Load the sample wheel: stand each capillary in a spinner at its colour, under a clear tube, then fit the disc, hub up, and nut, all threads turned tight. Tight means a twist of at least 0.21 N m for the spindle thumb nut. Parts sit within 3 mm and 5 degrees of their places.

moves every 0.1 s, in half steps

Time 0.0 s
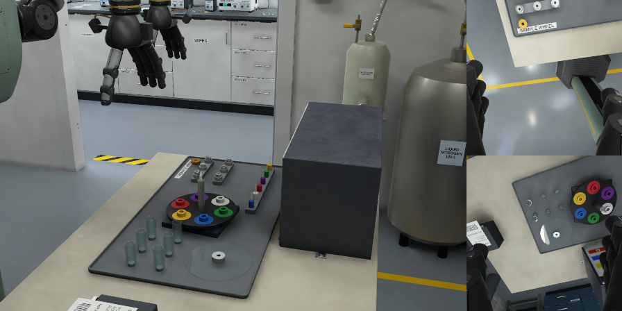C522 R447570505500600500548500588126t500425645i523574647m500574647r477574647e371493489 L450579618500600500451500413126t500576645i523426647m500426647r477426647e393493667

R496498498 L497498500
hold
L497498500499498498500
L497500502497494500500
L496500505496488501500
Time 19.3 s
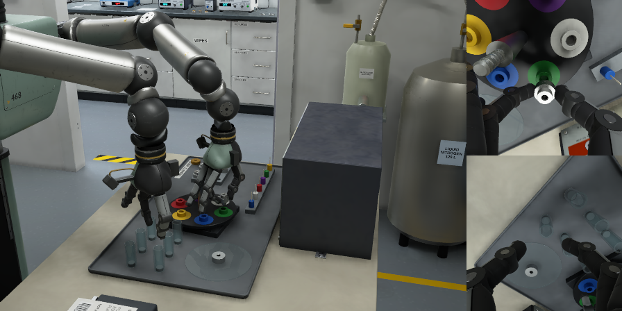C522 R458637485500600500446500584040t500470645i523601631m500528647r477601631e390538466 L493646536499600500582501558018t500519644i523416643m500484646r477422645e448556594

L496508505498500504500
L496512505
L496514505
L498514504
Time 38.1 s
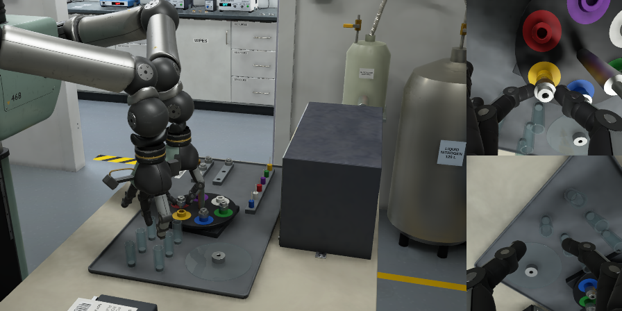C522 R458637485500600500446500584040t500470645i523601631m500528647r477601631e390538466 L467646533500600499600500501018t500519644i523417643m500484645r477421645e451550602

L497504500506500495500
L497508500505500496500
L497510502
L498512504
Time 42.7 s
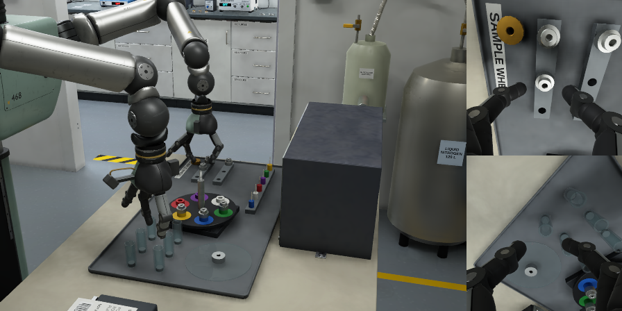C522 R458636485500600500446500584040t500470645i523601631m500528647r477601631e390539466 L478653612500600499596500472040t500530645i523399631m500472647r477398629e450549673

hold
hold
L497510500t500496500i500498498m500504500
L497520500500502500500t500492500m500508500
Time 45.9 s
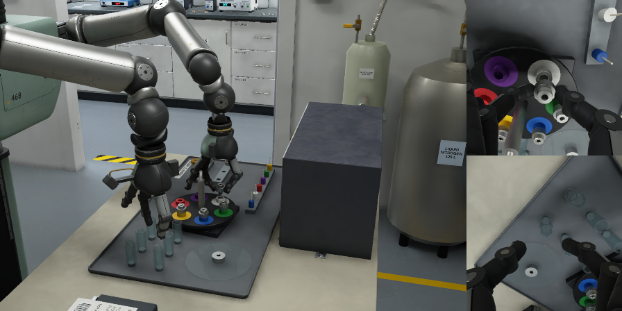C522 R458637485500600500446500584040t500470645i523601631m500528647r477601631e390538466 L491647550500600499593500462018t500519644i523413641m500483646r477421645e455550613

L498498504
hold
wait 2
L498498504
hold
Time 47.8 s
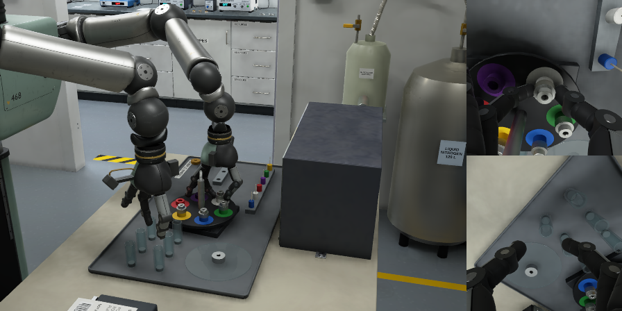C522 R458636485500600500446500584040t500470645i523601631m500528647r477601631e390538466 L491652551500600500592500462018t500519644i523413641m500483646r477421645e455553612

Lt500491497i500499499m500513495r500501500
L497500502500504500500t500497499m500505499r500501500
Lt500501500i500499500m500499500r500499500
Lr500499500
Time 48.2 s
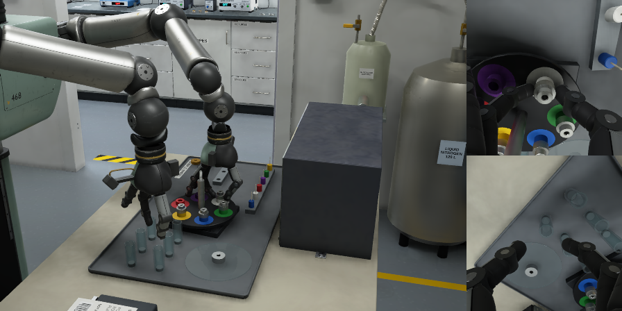C522 R458637485500600500446500584040t500470645i523601631m500528647r477601631e390538466 L491652551500600500592500460021t500520644i523415642m500482646r477420645e455553612

Lt500501500m500499500
L498498504t500501500
L498494504t500503500i500501501m500497500
L498484504t500507500i500495497m500493500r500493496
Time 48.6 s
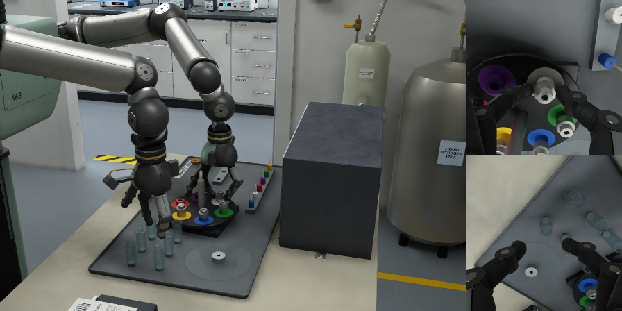C522 R458637485500600500446500584040t500470645i523601631m500528647r477601631e390538466 L491652551500600500592500460025t500523645i523413641m500480646r477420645e455553612

L500468513t500509500i500490493m500492500r500487493
L502454529t500506500i500493495m500493500r500486492
L504458560i500495496r500488492
L504470588500498500500i500495496
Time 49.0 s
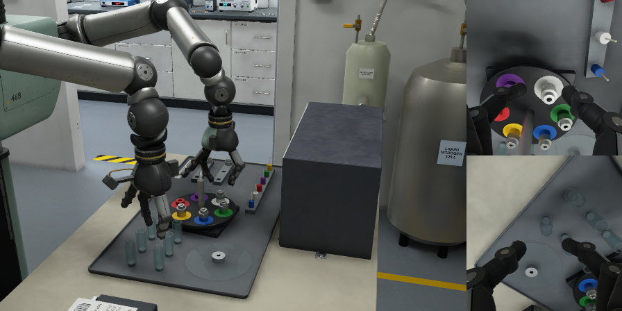C522 R458637485500600500446500584040t500470645i523601631m500528647r477601631e390538466 L492643560500600500592500460039t500529645i523405636m500472646r477405636e456548619

L508486602t500501500i500493494r500496497
L508498605i500494494r500496496e503488589
L506508606498500501500r500496496e500494586
L507512604i500496496
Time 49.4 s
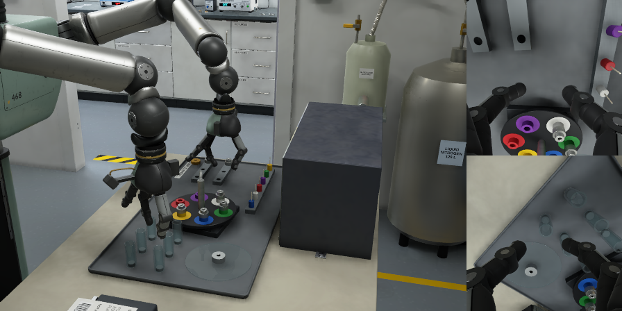C522 R458636485500600500446500584040t500470645i523601631m500528647r477601631e390538466 L494644583500600499592500461040t500530645i523402633m500472646r477403634e457544640

L508516605i500496496r500498498
L507518604i500496496
L507522604500498500500
L506524599r500496497
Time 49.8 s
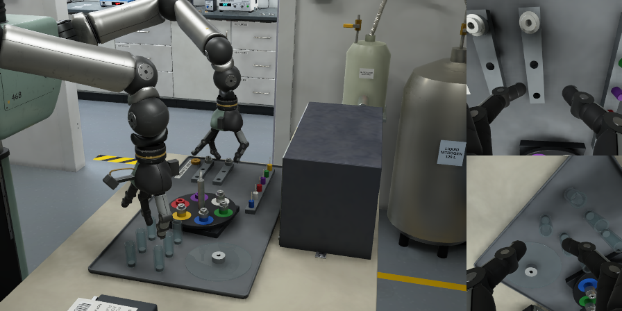C522 R458636485500600500446500584040t500470645i523601631m500528647r477601631e390538466 L496649606500600499592499462040t500530645i523402633m500472646r477405635e455547659

L506522589e488526557
L505520575i500496496r500495496e489528549
L502516552r500496496
L500510530r500496496
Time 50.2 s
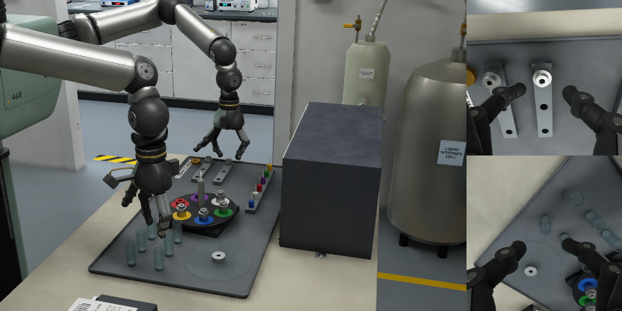C522 R458636485500600500446500584040t500470645i523601631m500528647r477601631e390538466 L498653620500600499592499462040t500530645i523402633m500472646r477401632e452551671

Li500494494
Lr500497498
L497498500
Li500496496r500496497
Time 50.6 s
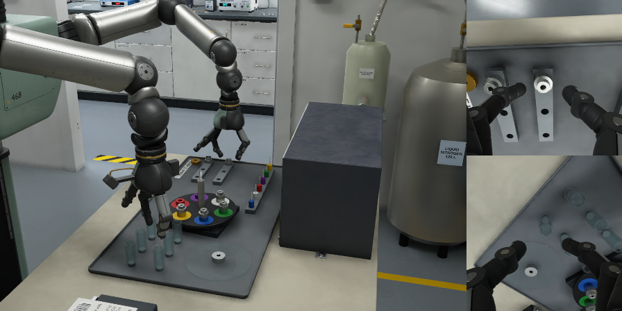C522 R458637485500600500446500584040t500470645i523601631m500528647r477601631e390538466 L498653621500600499592499462040t500530645i523401632m500472646r477399631e451552672

hold
Lr500499499
L498498497
hold
Li500496496r500498498
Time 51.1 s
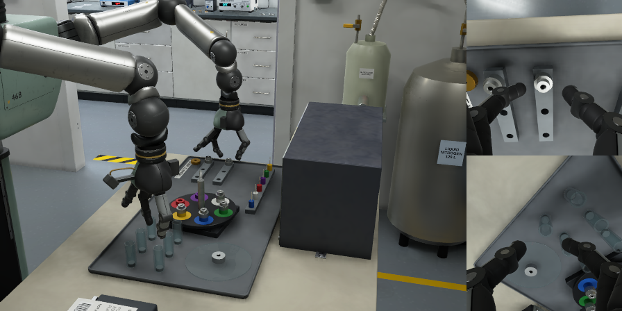C522 R458636485500600500446500584040t500470645i523601631m500528647r477601631e390538466 L498653621500600499592499462040t500530645i523402633m500472646r477399631e451552672

L497496500
hold
hold
L497510500t500497500m500503500r500498498
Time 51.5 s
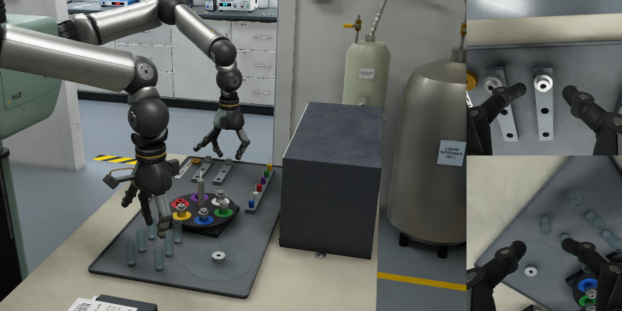C522 R458636485500600500446500584040t500470645i523601631m500528647r477601631e390538466 L498653621500600499592499462040t500530645i523402633m500472646r477399631e451552672

L494520499500498500500t500494500m500506500
L494524499t500490500m500509500
L497520500t500489500m500510500
L497514500t500497499i500496497m500505499r500498498e506522495
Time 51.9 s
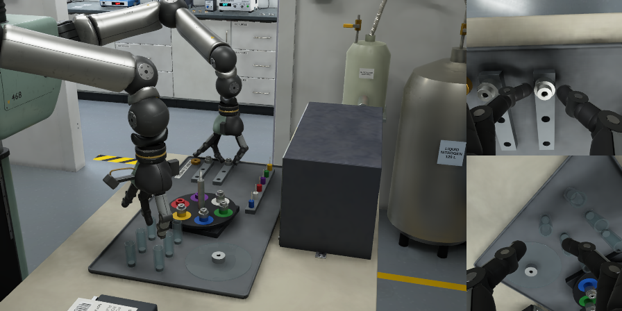C522 R458636485500600500446500584040t500470645i523601631m500528647r477601631e390538466 L497658621500600499593500463024t500522645i523402633m500480646r477400631e452554672

L497506500t500500501i500496496m500499500e504522499
L497504500t500498499m500503499
Lt500492498i500501500m500511497r500500499
L497498500t500488496i500506505m500518494r500503502
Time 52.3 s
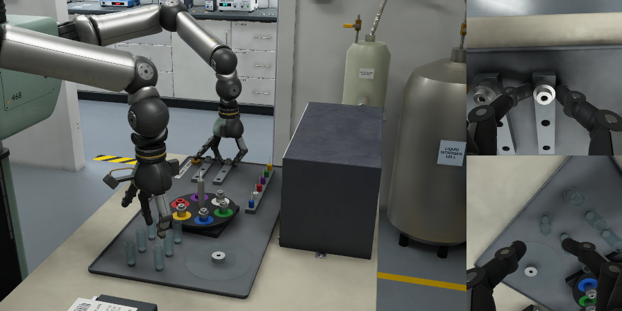C522 R458636485500600500446500584040t500470645i523601631m500528647r477601631e390538466 L497659621500600499593500463021t500520644i523399630m500482646r477401633e452557672

L497494500t500488496m500518493r500505504
L498488501t500488496i500506505r500505504
L498482501i500507505r500503502
L497472500i500507504r500502501
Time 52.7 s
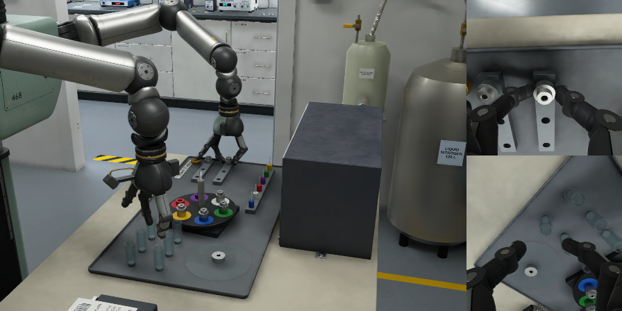C522 R458636485500600500446500584040t500470645i523601631m500528647r477601631e390538466 L497658621500600499593500463018t500519644i523406636m500483646r477409639e452556673

L496464495i500507504r500502501
L491460482501496502500i500507504r500504502
L483460465501490502500i500507504r500505503e504474476
L472464441500486500500i500507503r500505503e511476461
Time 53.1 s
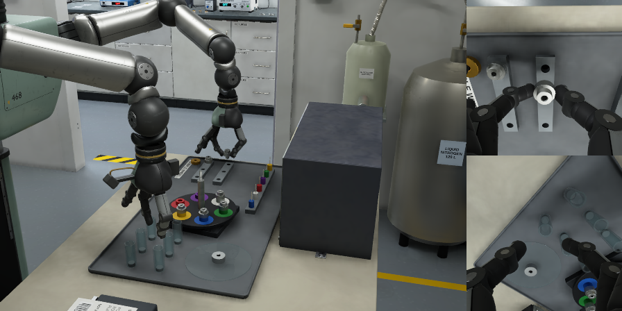C522 R458636485500600500446500584040t500470645i523601631m500528647r477601631e390538466 L496650617499600499594500466018t500519644i523415641m500483646r477413641e452552671

L464474421500482500500i500506503r500505503e514486456
L460482409500480500500i500505503e518492445
L459488408500482500500
L459492411500482500500
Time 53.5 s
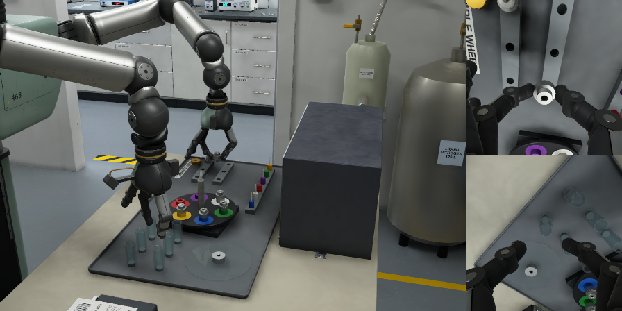C522 R458636485500600500446500584040t500470645i523601631m500528647r477601631e390538466 L488646598500600499598500479018t500519644i523421645m500483646r477418644e455549661

L459494411500480500500
L459496411500482500500e513494425
L460496409500482500500e508492423
L459498408500480500500e507500421
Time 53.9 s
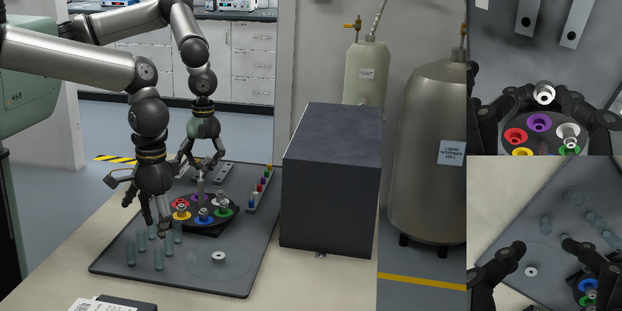C522 R458637485500600500446500584040t500470645i523601631m500528647r477601631e390538466 L479645578500600500600500494018t500519644i523422645m500483646r477418644e458548645

L459500411498480501500e504504421
L459500411498482501500e497492414
L461502414499482498500e491492413
L466504423499482498500
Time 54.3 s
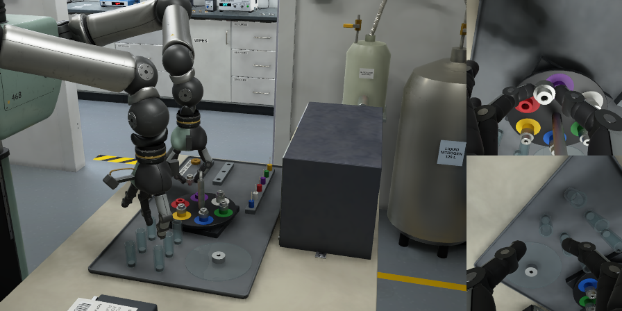C522 R458637485500600500446500584040t500470645i523601631m500528647r477601631e390538466 L470645558500600499600501508018t500519644i523422645m500483646r477418644e457547627

L470504435500482500500
L478504459500484500500
L487502477497488500500
L494500492497494500500
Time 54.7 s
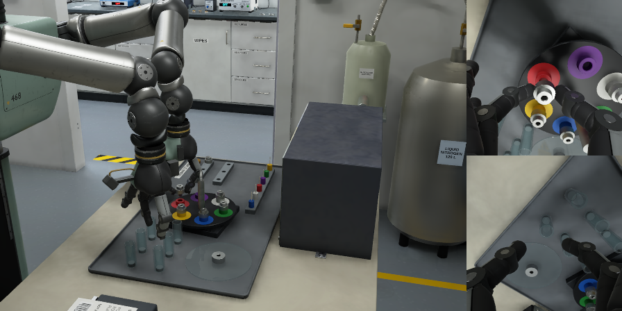C522 R458637485500600500446500584040t500470645i523601631m500528647r477601631e390538466 L465647547500600499598501520018t500519644i523422645m500483646r477418644e456549617

hold
hold
L500498503500500500500
hold
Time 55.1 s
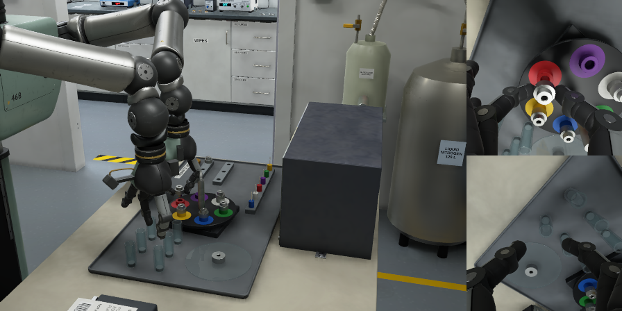C522 R458637485500600500446500584040t500470645i523601631m500528647r477601631e390538466 L465647547499600499598501521018t500519644i523422645m500483646r477418644e456550617

hold
L498506504
L498516504502500499500
L500518503
